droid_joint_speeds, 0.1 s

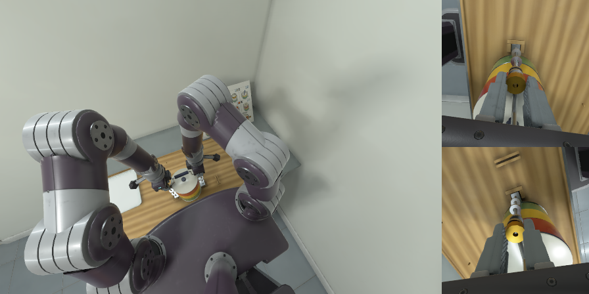R joints -25 15 37 116 -1 12 -52, 313 -71 199, 0 0 -100, -98 20 0, 23. L joints -20 21 27 123 3 9 -82, 319 95 199, -1 -1 -100, 99 -15 0, 25. Torso joints 833. Base. Camera 3 -31 895, 47 -24 -85, -45 -89 0

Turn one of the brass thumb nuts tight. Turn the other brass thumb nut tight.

[0.00, 0.00, 0.00, 0.00, 0.00, 0.00, 0.00, 0.85, 0.08, -0.04, 0.06, -0.02, 0.59, -0.06, -2.63, 0.84, 0.000, 0.000, 0.000, 0.00]
